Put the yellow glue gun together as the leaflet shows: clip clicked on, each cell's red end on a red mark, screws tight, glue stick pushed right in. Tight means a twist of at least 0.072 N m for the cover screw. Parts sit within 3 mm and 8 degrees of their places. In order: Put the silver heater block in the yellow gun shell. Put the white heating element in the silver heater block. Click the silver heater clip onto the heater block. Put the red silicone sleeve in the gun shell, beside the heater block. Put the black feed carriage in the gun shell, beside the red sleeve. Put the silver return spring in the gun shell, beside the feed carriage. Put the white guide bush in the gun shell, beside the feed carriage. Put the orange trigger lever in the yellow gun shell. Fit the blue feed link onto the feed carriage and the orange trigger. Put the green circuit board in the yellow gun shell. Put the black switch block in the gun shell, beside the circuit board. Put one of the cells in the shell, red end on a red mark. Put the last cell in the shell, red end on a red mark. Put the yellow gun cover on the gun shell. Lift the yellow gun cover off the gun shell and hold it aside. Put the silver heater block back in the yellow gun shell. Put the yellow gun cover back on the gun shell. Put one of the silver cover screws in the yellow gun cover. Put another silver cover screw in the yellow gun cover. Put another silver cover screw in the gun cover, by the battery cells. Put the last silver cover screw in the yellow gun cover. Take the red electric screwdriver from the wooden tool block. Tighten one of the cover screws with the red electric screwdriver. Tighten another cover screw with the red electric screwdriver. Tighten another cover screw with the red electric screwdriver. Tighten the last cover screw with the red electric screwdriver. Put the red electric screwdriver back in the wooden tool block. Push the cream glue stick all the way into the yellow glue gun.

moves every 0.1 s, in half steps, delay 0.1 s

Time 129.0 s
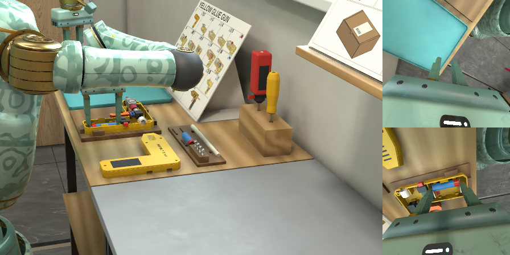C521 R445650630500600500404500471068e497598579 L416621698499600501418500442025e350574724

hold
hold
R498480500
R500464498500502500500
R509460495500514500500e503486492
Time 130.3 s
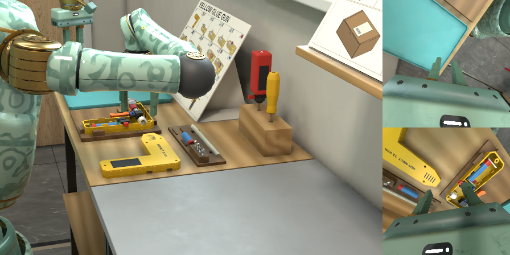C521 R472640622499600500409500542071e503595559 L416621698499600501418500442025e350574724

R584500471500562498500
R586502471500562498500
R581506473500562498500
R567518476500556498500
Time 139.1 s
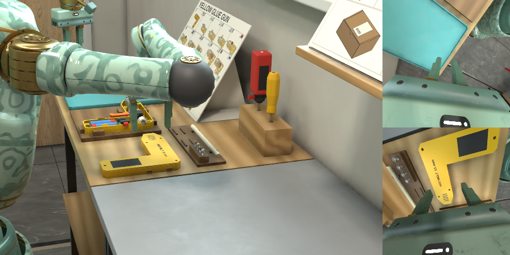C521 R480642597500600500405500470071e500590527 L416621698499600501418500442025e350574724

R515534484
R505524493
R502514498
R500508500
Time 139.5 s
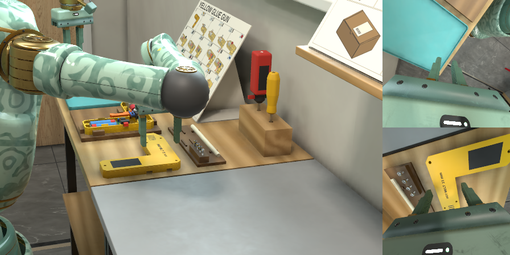C521 R484649593500600500405500470071e498592522 L416621698499600501418500442025e350574724

R500504500
hold
R498500500
R498500500
hold
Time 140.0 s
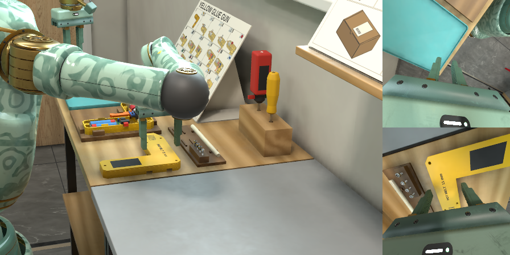C521 R484650593500600500405500470071e498593522 L416621698499600501418500442025e350574724

hold
R500512500
R500524500
R500524500498498500500
R500518500
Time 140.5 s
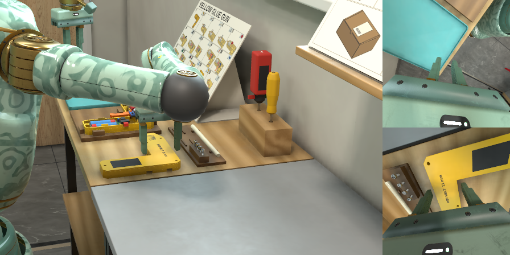C521 R485654593500600499405500470071e498594522 L416621698499600501418500442025e350574724

R500512500
R500506498
R498502498
R498500500
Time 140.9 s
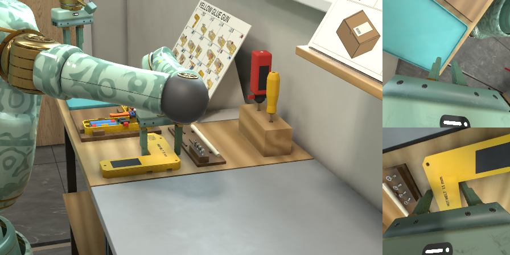C521 R485656593500600499405500469071e498595522 L416621698499600501418500442025e350574724

hold
R500500500500500500482
hold
hold
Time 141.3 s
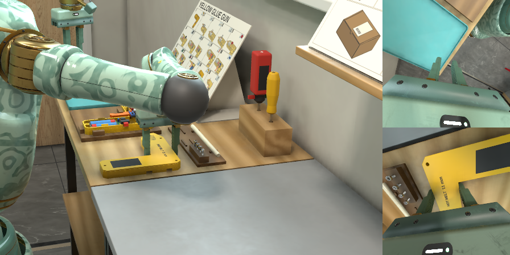C521 R485656593500600499405500469058e498596522 L416621698499600501418500442025e350574724

hold
R500500500500500500494
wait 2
R498480500
R498458502
R494434511
R489422529500500500500
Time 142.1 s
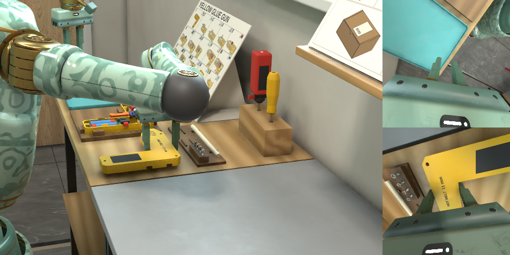C521 R485652593500600499405500469058e499594522 L416621698499600501418500442025e350574724

R479438564
R468462594
R464482608
R464494610
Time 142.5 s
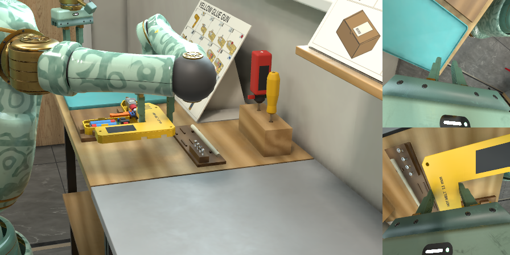C521 R481640603500600499405500469058e503588538 L416621698499600501418500442025e350574724

R467498604
R470500598
R472502585
R477506567
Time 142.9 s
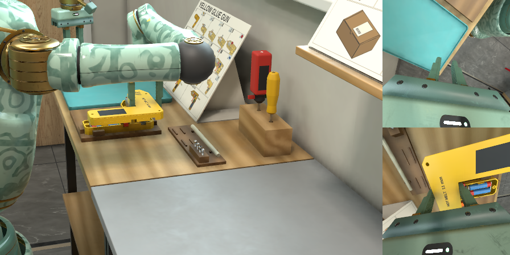C521 R472638630500600498405500469058e502588564 L416621698499600501418500442025e350574724

R487510542
R494516523502502500500
R496514510
R500510502
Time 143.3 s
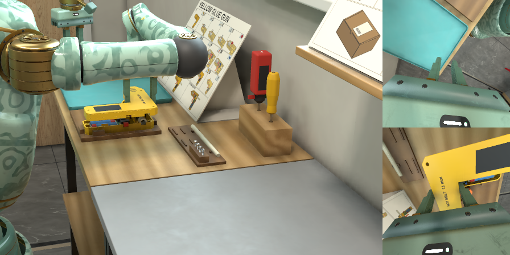C521 R469641640500600499405500470058e499589575 L416621698499600501418500442025e350574724

R500506500
R500504498
hold
hold
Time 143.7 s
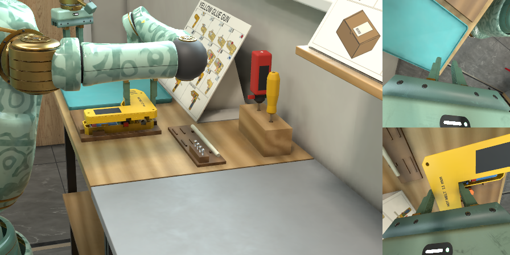C521 R469643641500600499405500470058e499591575 L416621698499600501418500442025e350574724

R498498500
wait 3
R500500500
hold
hold
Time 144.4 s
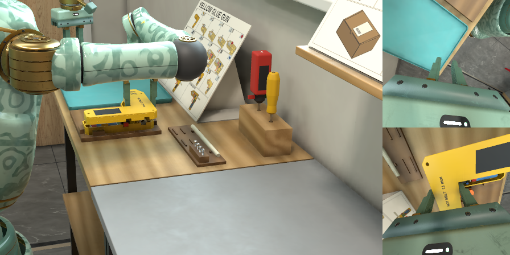C521 R469643641500600499405500470058e499591575 L416621698499600501418500442025e350574724

hold
R494498511
R490498525
R489498533
R491500533
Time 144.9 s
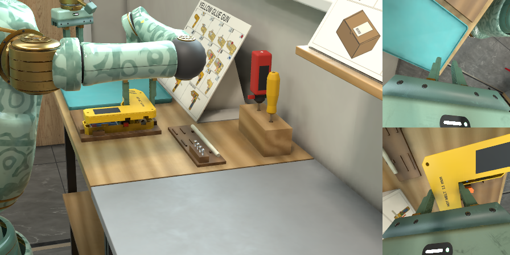C521 R468643643500600499405500470058e498591578 L416621698499600501418500442025e350574724

R492502523
R493502515
R497502508
R498500502500498500500
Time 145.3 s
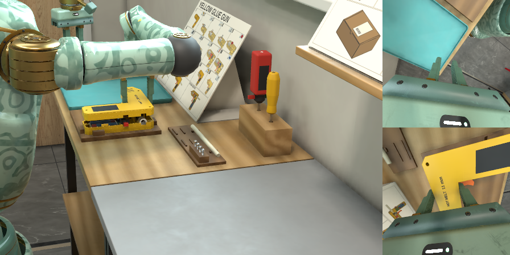C521 R466644649500600499405500470058e496591583 L416621698499600501418500442025e350574724

hold
hold
hold
R500502500
R500506500
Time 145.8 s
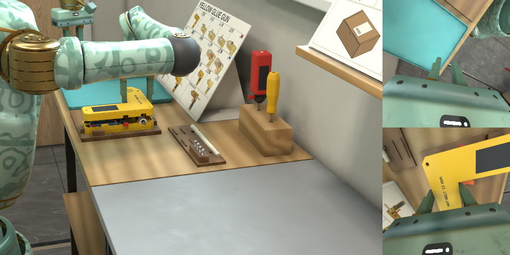C521 R466644649500600499405500469058e496591584 L416621698499600501418500442025e350574724

R500508500
R500510498
R498510498
R498508500
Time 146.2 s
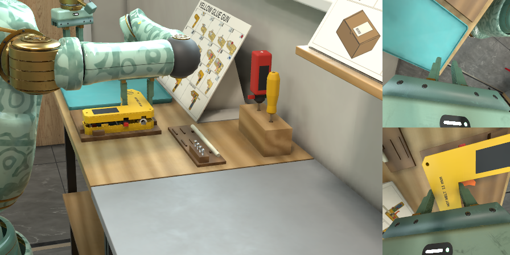C521 R466646650500600499405500469058e495592583 L416621698499600501418500442025e350574724

R498506500
R498506500
R500504498
R500504498
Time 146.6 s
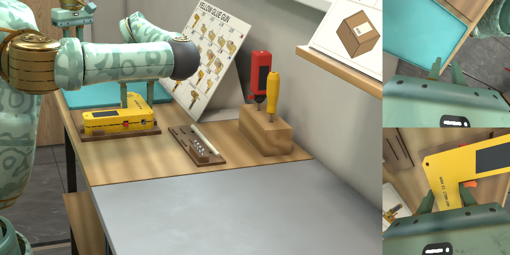C521 R466648650500600499405500469058e495593584 L416621698499600501418500442025e350574724

hold
hold
hold
R500500500500500500510
R500500500500500500503
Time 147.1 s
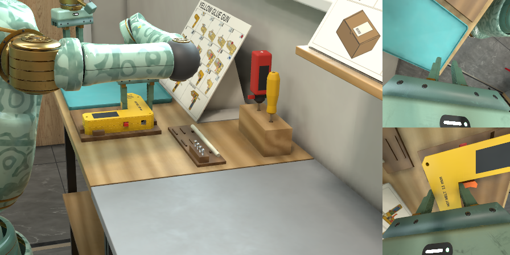C521 R466649649500600499405500470058e495593583 L416621698499600501418500442025e350574724

hold
hold
R498498498
hold
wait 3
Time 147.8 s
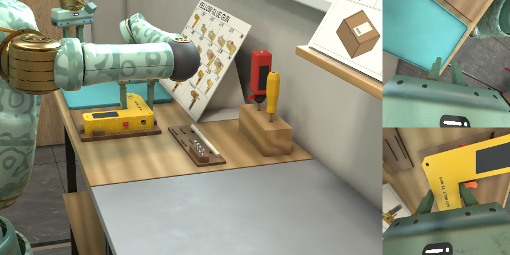C521 R466649649500600499405500470061e495594583 L416621698499600501418500442025e350574724

R500482500
R503466494500500500460
R519460471
R540462444
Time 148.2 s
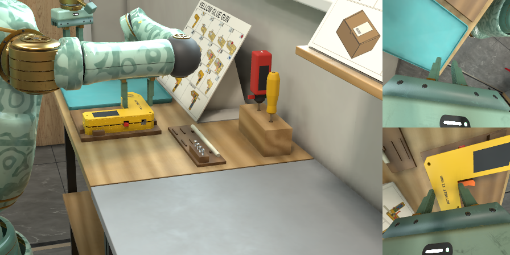C521 R467644648500600499405500469058e496591583 L416621698499600501418500442025e350574724

R555478424e530492416
R565494411
R568502408
R568498408
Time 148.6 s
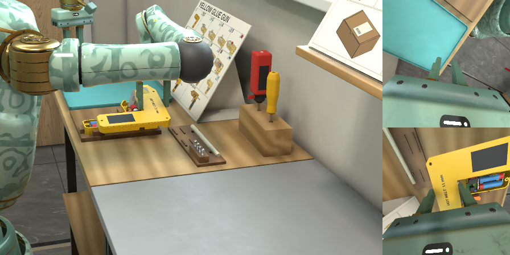C521 R478640634500600500405500469058e502589566 L416621698499600501418500442025e350574724

R566498407500500500500
R565498409
R563500413
R555502422
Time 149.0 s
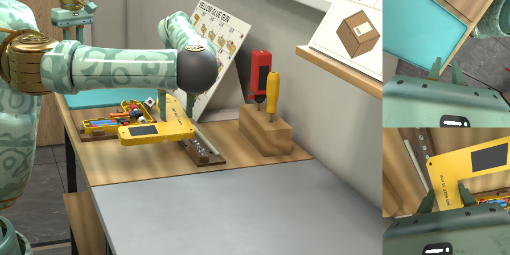C521 R495640612500600500405500469058e503587542 L416621698499600501418500442025e350574724

R547510437
R536518451
R521522469
R518530475
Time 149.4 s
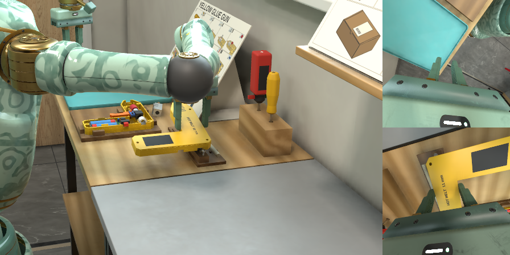C521 R503641602499600501405499469058e501587528 L415621698499600501418500442025e349574724

R518530477
R514524478
hold
hold
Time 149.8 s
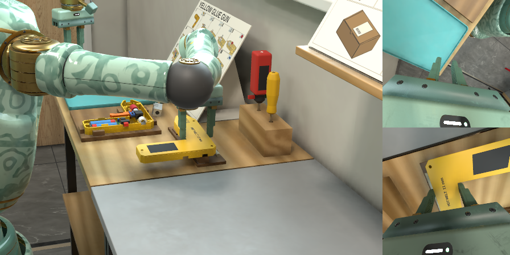C521 R506646597500600499405500470058e500589526 L417621698499600501418500443025e350574724

R497498504
hold
hold
hold
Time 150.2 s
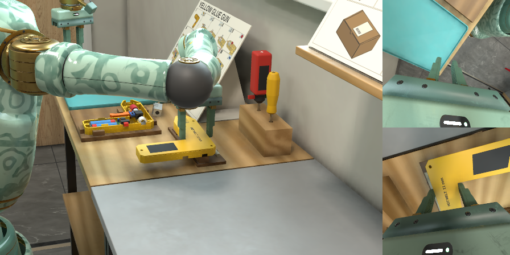C521 R506646598500600499405500469058e500589526 L416621698499600501418500442025e350574724

R498498500
hold
L502500498500498500535
L515504492496494497500
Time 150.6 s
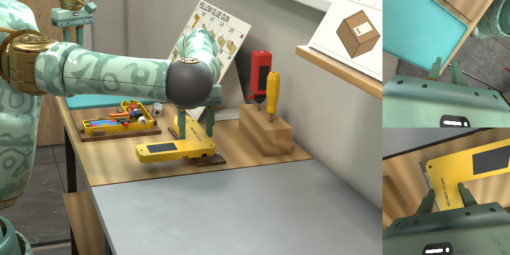C521 R505646598500600499405500469058e500589526 L416621698499600501418500442025e350574724

L531508483493488495500
L553514472489478490500
L573522463484468485500
L586526457483462481500
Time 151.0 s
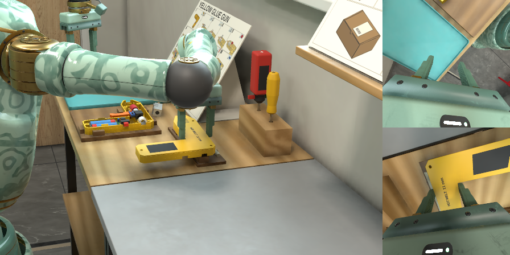C521 R505646598500600499405500469058e500589526 L425624694505600495427500432060e355576724

L595528455483458479500
L597528453483456477500
L597528453484456475500
L597528453486456471500
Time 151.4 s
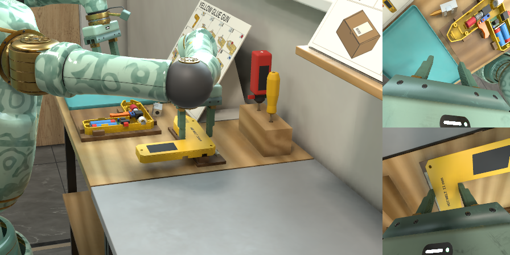C521 R505646598500600499405500469058e500589526 L446631684523597488452500412060e368584724

L597526453490458472500
L590524456492460474500
L584524459494462475500
L568522467498470477500
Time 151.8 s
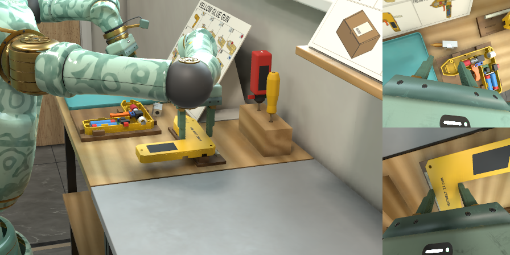C521 R505646598500600499405500469058e500589526 L467637675544590492482500402060e382593720

L553522474499476482500
L531522485500482486500
L515520492500488490500
L505512497
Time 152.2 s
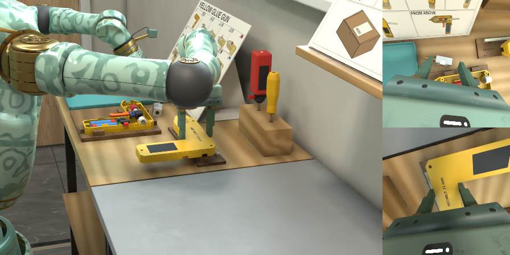C521 R505646598500600499405500469058e500589526 L477642670555584500499500400060e391600715

L500508500500498498500
hold
L498502500
hold
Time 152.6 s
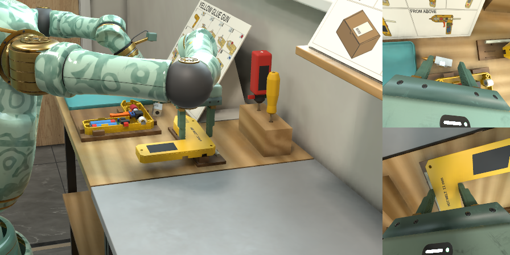C521 R505646598500600499405500469058e500589526 L478644670556583500501500400060e391602715

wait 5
L498496500
hold
hold
hold
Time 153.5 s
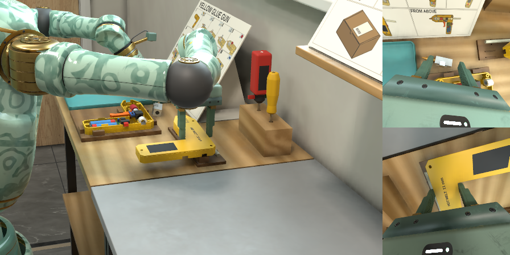C521 R505646598500600499405500469058e500589526 L478644670556583500501500400060e391602715

L499510504502502502500
L497522506504502503500
L497528504
L498530502
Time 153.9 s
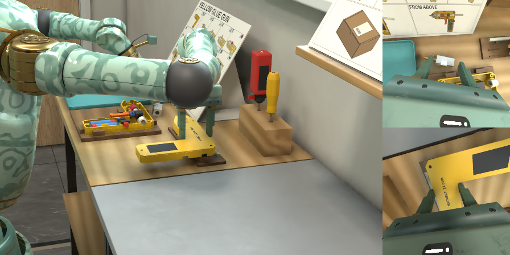C521 R505646598500600499405500469058e500589526 L478647671555584501500502400060e391603715

L498524500
L500516500
L500510500
L498504500
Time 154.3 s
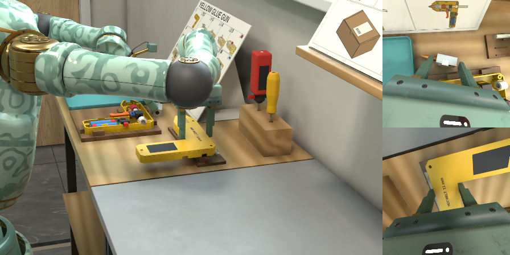C521 R505646598500600499405500469058e500589526 L478652671555584501500502400060e390606714

L498502500
hold
hold
L500498498500500500485
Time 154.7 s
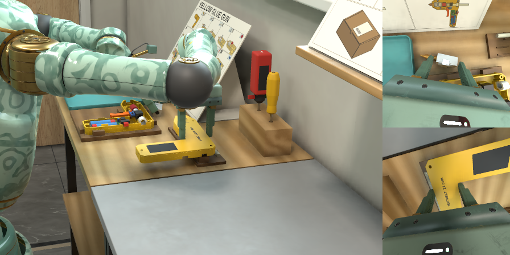C521 R505646598500600499405500469058e500589526 L477653671555584501500502400060e390606714

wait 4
L498498500500500500495
hold
hold
L498480500
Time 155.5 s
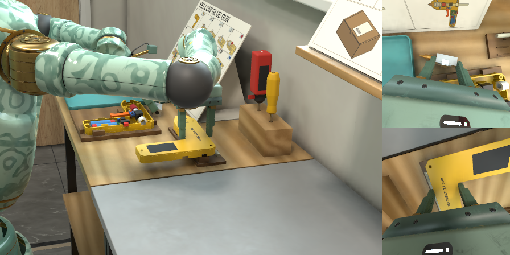C521 R505646598500600499405500469058e500589526 L477653671555584501500502400050e390606714

L498462500500500502500
L496454499500498510500
L490454496500496522500
L473458490500492536500
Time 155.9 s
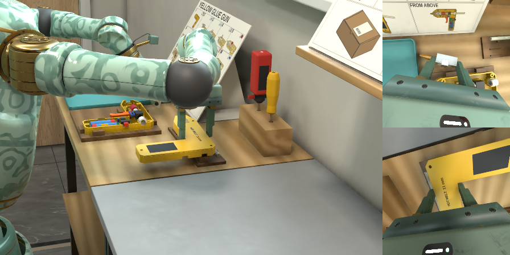C521 R505646598500600499405500469058e500589526 L477645671550587502501501400050e392602714

L454464482499490546500
L435474477497488554500
L423486475496486560500
L417492474495486566500
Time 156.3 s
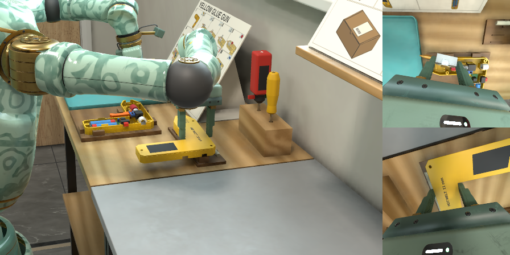C521 R505646598500600499405500469058e500589526 L466639667516599502509501400050e400589711

L415498474493486566500
L415500474489486565500
L417502474488486563500
L423510475488486561500
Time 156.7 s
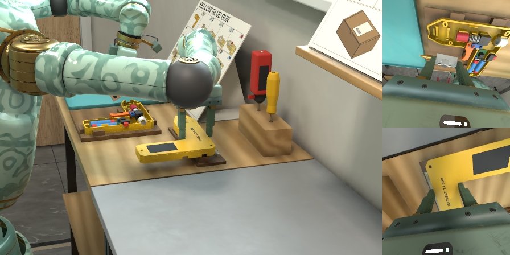C521 R505646598500600499405500469058e500589526 L450638662473596496518501402050e406584706

L431520479489488555500
L452530484489490545500
L471536491490492537500
L487532496494494521500
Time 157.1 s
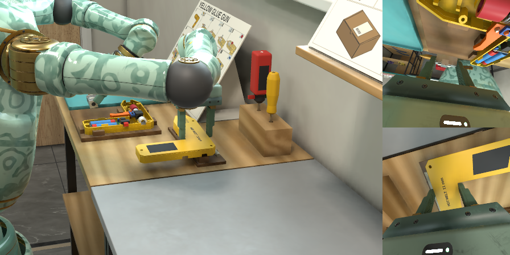C521 R505646598500600499405500469058e500589526 L435644657436575482528501404050e409589703

L494526497
L498516500
L500508500500500500500
L500504500
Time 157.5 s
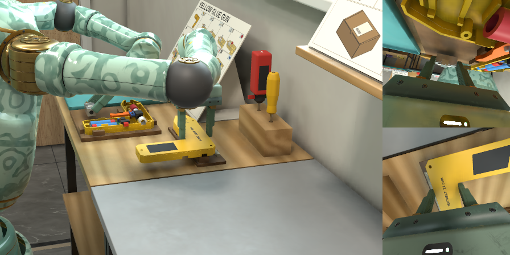C521 R505646598500600499405500469058e500589526 L434649657432570480530501405050e410593701

hold
hold
hold
L498500500
hold
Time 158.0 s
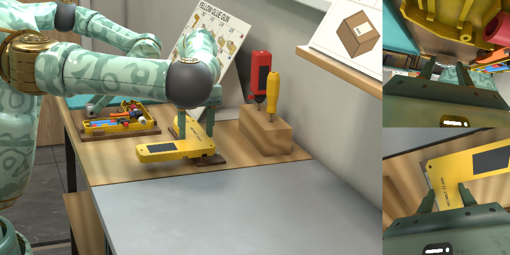C521 R505646598500600499405500469058e500589526 L434649657432570480530501405050e410594701

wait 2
L500500500
L498502500
L498504500
hold
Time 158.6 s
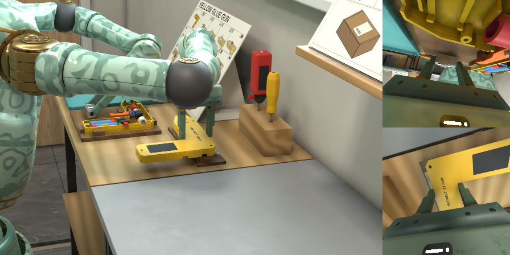C521 R505646598500600499405500469058e500589526 L434650657432570480530501405050e410594701

L500502498
L498502498
L498502500
L500498500
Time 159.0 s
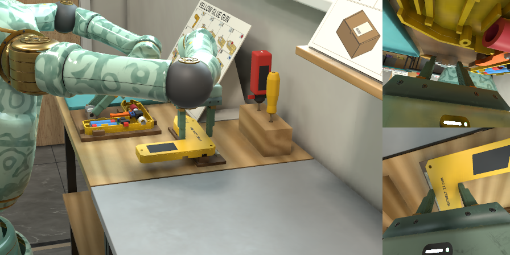C521 R505646598500600499405500469058e500589526 L434651657432570479530501405050e410595701

L498498500
L498498500
hold
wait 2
L498500500500500500510
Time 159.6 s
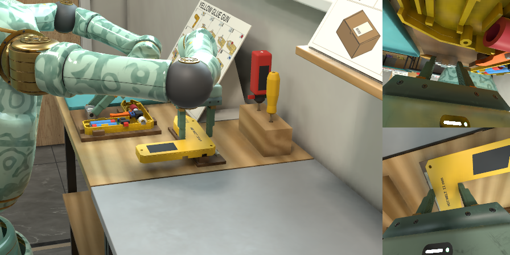C521 R505646598500600499405500469058e500589526 L434651657432570480530501405050e410595701

L498500500500500500508
hold
hold
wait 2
L498482500
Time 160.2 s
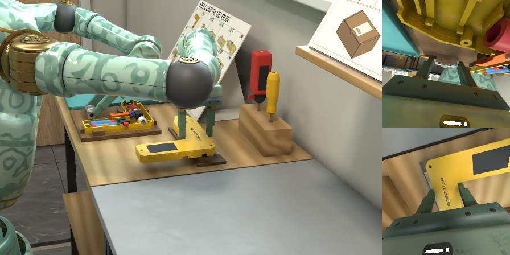C521 R505646598500600499405500469058e500589526 L434651657432570479530501405058e410595701

L498468500500498500500
L500470500501490496500
L500480500504482490500
L498488500506472487500
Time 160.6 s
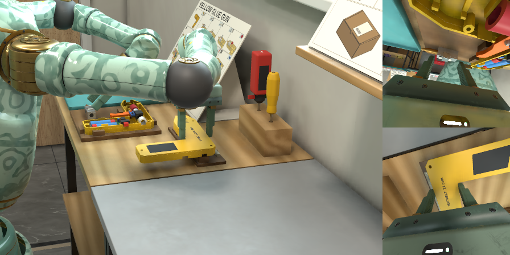C521 R505646598500600499405500469058e500589526 L434646657433571477533501406058e409592703

L498490498509462483500
L498492498511454480500
L499492496514448478476
L497492493517446481500
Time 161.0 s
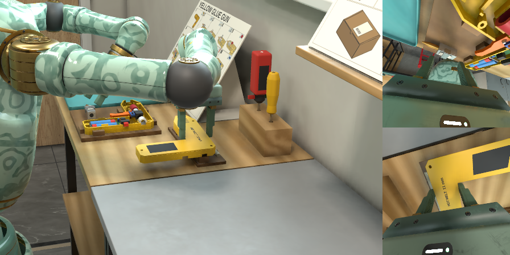C521 R505646598500600499405500469058e500589526 L434644657451581467558501418058e399597711

L497494491519446483500
L499498492521446485500
L499500492522446487500
L499500492524446490500
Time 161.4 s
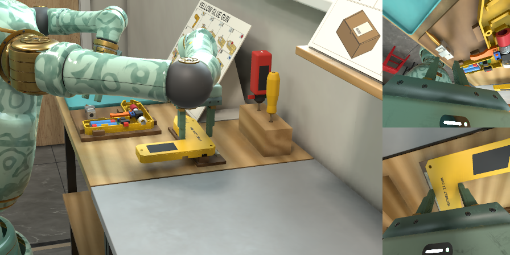C521 R505646598500600499405500469058e500589526 L434643655475590465583501444034e388602716

L497500491526446492500e500510498
L497502491527446494500
L499504492527446496500
L499504494524450500500
